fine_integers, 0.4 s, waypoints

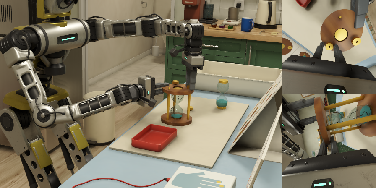R 502 130 939, 31 95 0, 0 0 -100, 12. L 601 150 963, 0 0 -100, -74 68 0, 34. Base. Camera 1401 -1405 1451, -53 80 -29, 83 56 3
50211,13005,93947,-15565,2465,-2473,1172,60111,15039,96262,12634,-28699,22,3374,0,0,0

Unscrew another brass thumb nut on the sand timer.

50188,13010,93952,-15564,2466,-2466,11,60025,15049,96259,-1705,-31305,3,3373,-19,-1,1
